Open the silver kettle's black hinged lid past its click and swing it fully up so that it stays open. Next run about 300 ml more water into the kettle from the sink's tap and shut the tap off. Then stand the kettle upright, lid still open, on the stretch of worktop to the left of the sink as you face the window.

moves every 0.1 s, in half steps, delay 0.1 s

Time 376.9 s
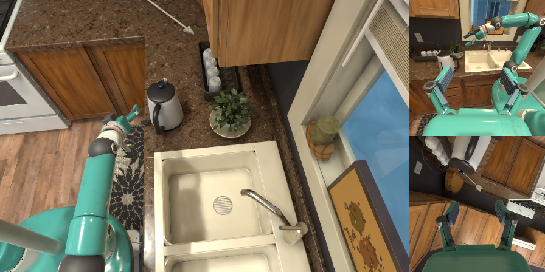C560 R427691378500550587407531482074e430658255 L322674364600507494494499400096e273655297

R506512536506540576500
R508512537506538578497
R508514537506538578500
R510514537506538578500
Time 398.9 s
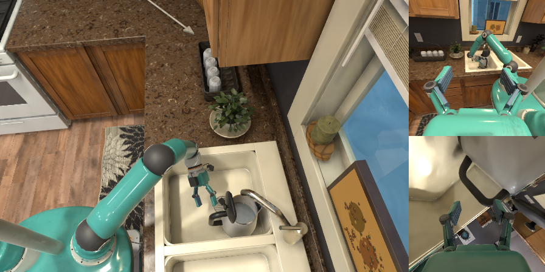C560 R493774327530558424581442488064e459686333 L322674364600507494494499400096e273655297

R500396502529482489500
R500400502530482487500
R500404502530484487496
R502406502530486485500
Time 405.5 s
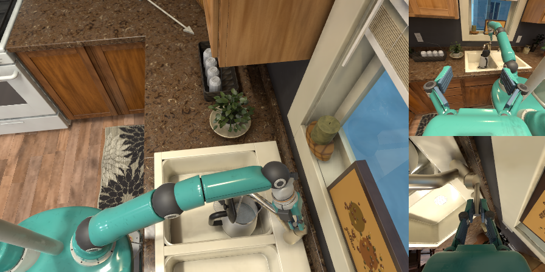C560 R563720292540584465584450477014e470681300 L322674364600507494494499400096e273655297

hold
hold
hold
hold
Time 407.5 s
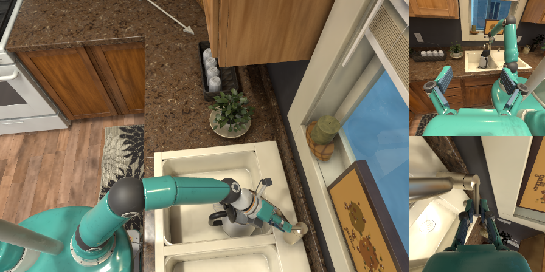C560 R554726292578553468547416474014e448660295 L322674364600507494494499400096e273655297

hold
R500500498
R502496500500502500500
hold
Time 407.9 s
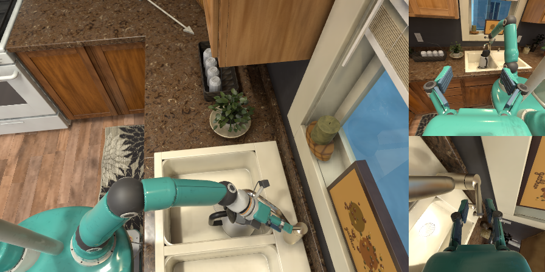C560 R554727292580552469545415473040e448660295 L322674364600507494494499400096e273655297

hold
hold
R486486504
R471474511498500502500
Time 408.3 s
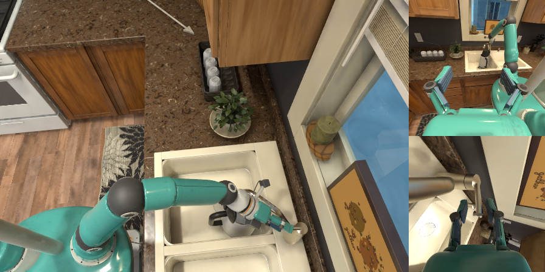C560 R554727292579552468545415473040e448660295 L322674364600507494494499400096e273655297

R453462520499500506500
R437456526
R424460532501500506500
R417470536501502506504
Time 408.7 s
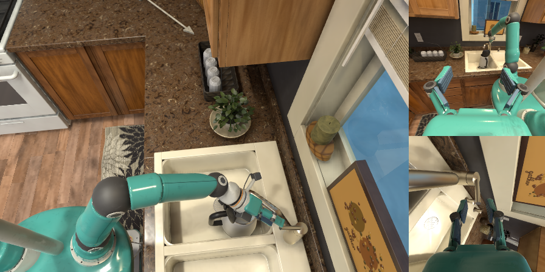C560 R544720296578553468547416474040e439655294 L323674364600507494494499400096e273655297

R414488544503502508500
R415506550506502511507
R417518554506502513500
R420522555506500515504
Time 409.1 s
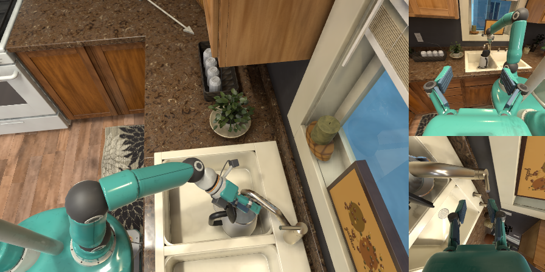C560 R526717306575558469551419471048e428650290 L322674364600507494494499400096e273655297

R420522555505498517500
R419524553501498518504
R421534551497500519500
R427546548491500522504
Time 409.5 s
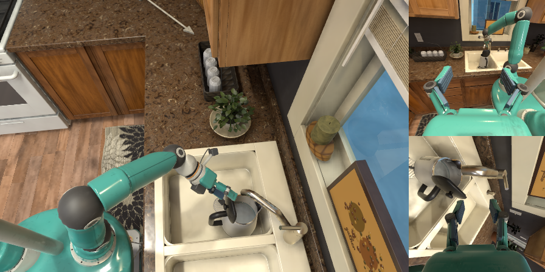C560 R508722318568567471560426470056e426650286 L322674364600507494494499400096e273655297

R444560539483504523500
R460572527476510524500
R478578514473512523500
R490580504471514519503
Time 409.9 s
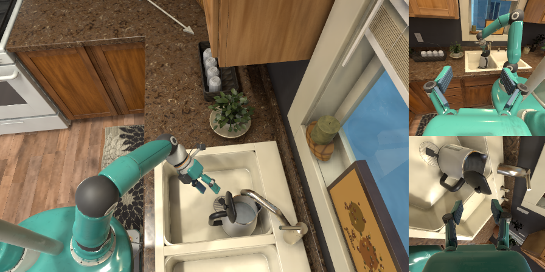C560 R495735326555574460571434475060e434653296 L322674364600507494494499400096e273655297

R497582496470516517500
R501584494472518515500
R503588493474518514500
R503592493474518512504
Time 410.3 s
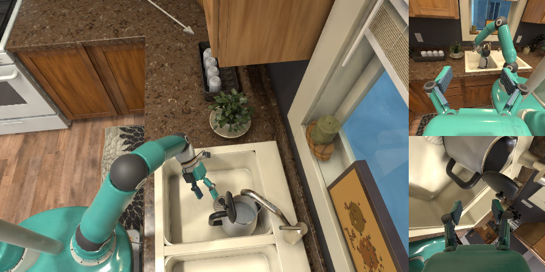C560 R494753326539569439577439481063e447664315 L322674364600507494494499400096e273655297

R501594494473520510500
R501594496475520510500
R503588495481518507500
R503576495485516505500
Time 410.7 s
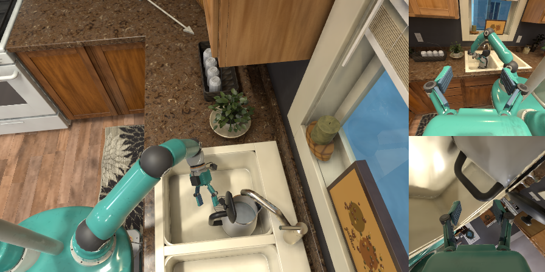C560 R494774325522557421579442480067e459685331 L322674364600507494494499400096e273655297

R501556496488514502500
R500536498494508501503
R500516498498504500500
hold
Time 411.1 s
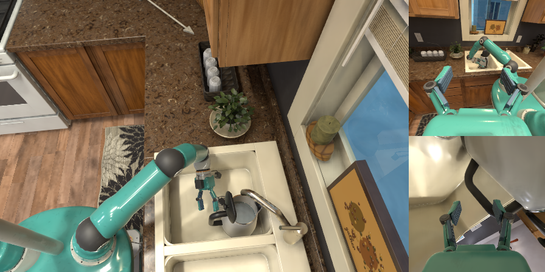C560 R495788325512550414579442478067e465701337 L323674364600507494494499400096e273655297

hold
hold
hold
hold
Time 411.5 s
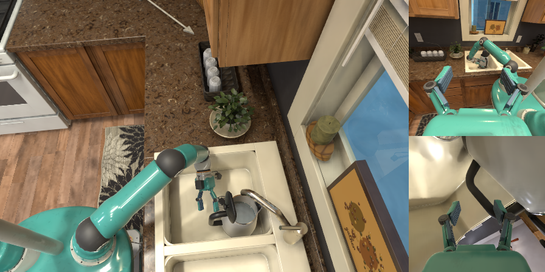C560 R495788324512550414578442477070e465702337 L322674364600507494494499400096e273655297

R502502488
R506506473500498500500
R508510464
R508510460
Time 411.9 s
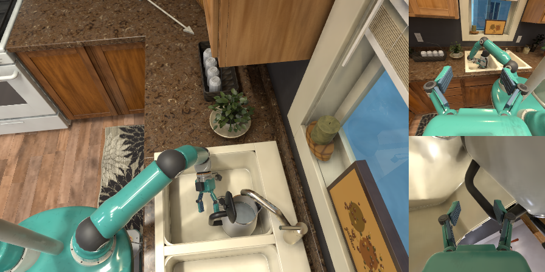C560 R495789322512550414579442478070e466702336 L322674364600507494494499400096e273655297

R508510458
R508512460
R507510467
R504506477
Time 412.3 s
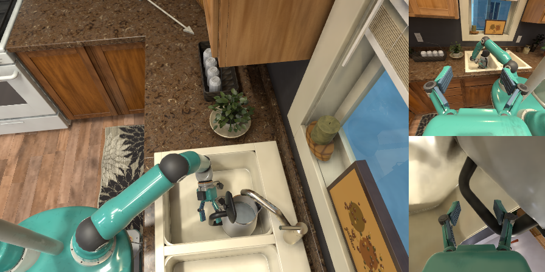C560 R497792313513550414579442478070e469702332 L322674364600507494494499400096e273655297

R502502488
hold
R500498500
R500498500500500500473
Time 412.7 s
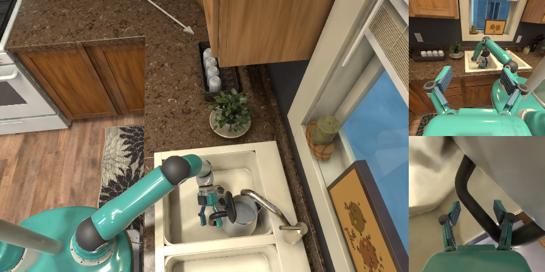C560 R498793310513550414579442478070e470702330 L322674364600507494494499400096e273655297

hold
hold
hold
hold
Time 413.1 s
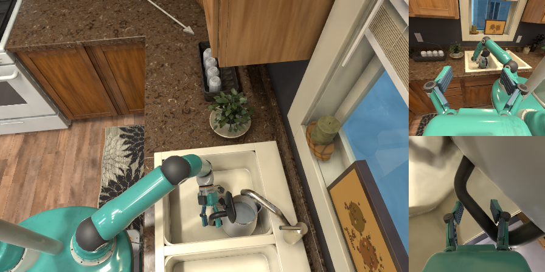C560 R498793310513550414579442478056e470702330 L323674364600507494494499400096e273655297

hold
hold
hold
hold
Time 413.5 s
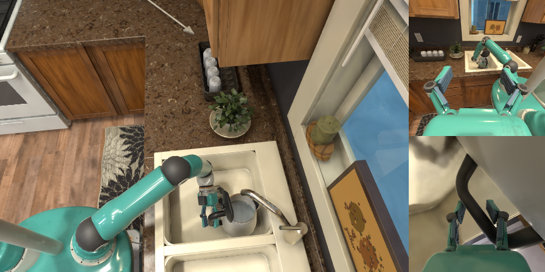C560 R497794309511550414580445478049e470702330 L323674364600507494494499400096e273655297

R502486502
R502478502
R502466500
R500460500
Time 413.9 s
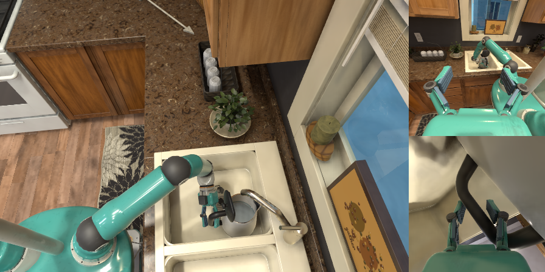C560 R498793310510550414582447479050e470701330 L323674364600507494494499400096e273655297

R500456502505500481500
R501466504
R501478504
hold
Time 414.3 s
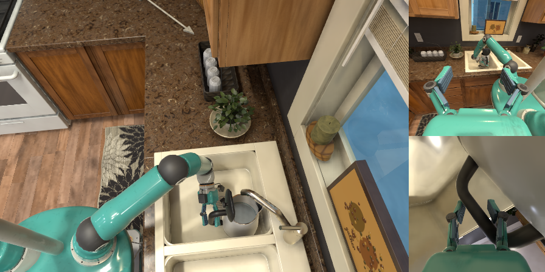C560 R498787310511551415581445478050e468696328 L323674364600507494494499400096e273655297

hold
R500490502501500484500
hold
R498490500503500483500
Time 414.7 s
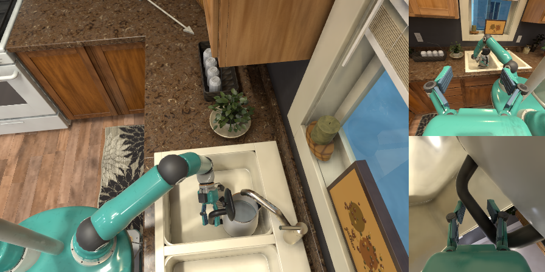C560 R498786310512550414580445478050e468696329 L323674364600507494494499400096e273655297

hold
R500490502
R499490504
R489488510502500486500
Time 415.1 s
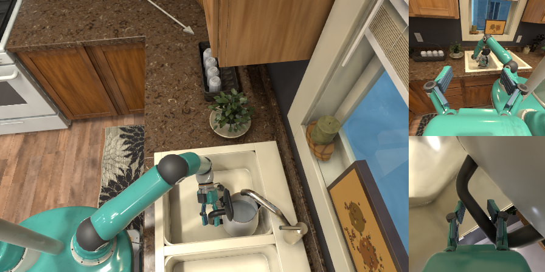C560 R498787310512550415579443478050e468696329 L323674364600507494494499400096e273655297

R475484518
R460480529
R449478536
R440478542
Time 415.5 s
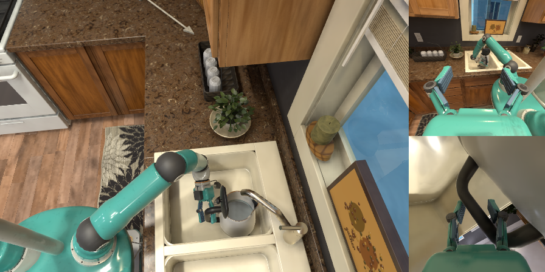C560 R493785314513550415579443478050e466694331 L323674364600507494494499400096e273655297

R436474545
R438466542502498488500
R442458540502496488500
R452442530502492488500
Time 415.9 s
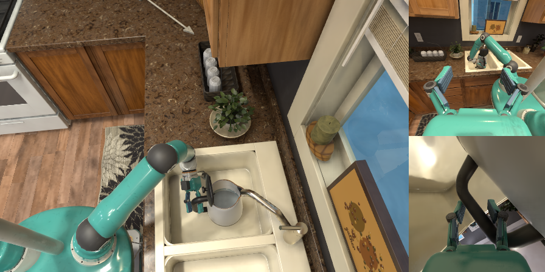C560 R480782323514550415579443479050e459691336 L323674364600507494494499400096e273655297

R465424522502490488500
R478410512502488488500
R486404504502488488500
R494402501502486488500
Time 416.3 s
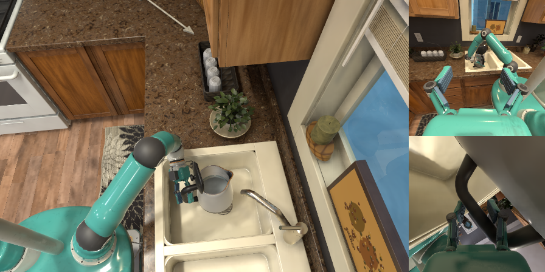C560 R471768328521550416581443486050e451680335 L323674364600507494494499400096e273655297

R496402501502484488500
R493404505504484487500
R490408512504482487500
R486424525502476488500
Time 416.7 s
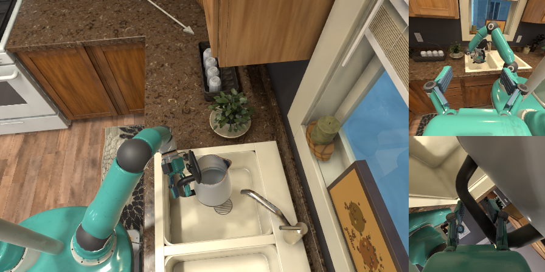C560 R470749329531550419582443496050e444668326 L323674364600507494494499400096e273655297

R482442539502472488500
R480464552502470488500
R477482560504470489500
R478492564504470489500
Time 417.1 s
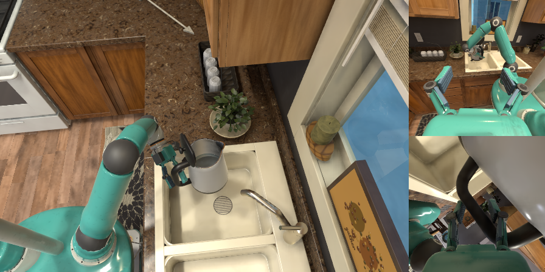C560 R467738337547549426580442512051e438663324 L323674364600507494494499400096e273655297

R480494564506472489500
R480494566509472491500
R480494566509470492500
R482494568509470492500
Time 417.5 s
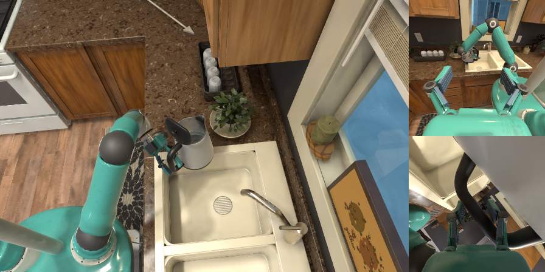C560 R462738351562547437575442532050e433665332 L323674364600507494494499400096e273655297

R485494569511472492500
R485494571511472492500
R485492571511472494500
R485492573511470494500
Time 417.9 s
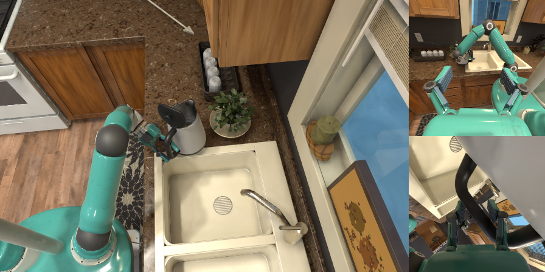C560 R459739367575546452566443548050e428668339 L323675364600507494494499400096e273655297

R486492577513470494500
R486492579514470496500
R486492579512470496500
R487494573512472496500
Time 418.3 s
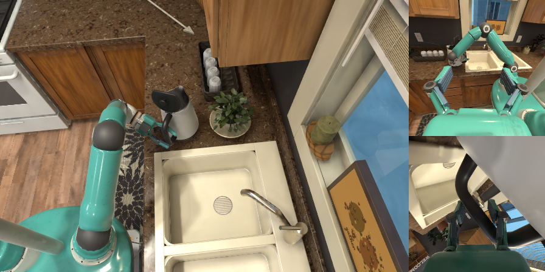C560 R457740384583546469554444562050e424671345 L323675364600507494494499400096e273655297

R490496564514476498500
R493506546514482498500
R496516527514490500500
R498518511514496500500
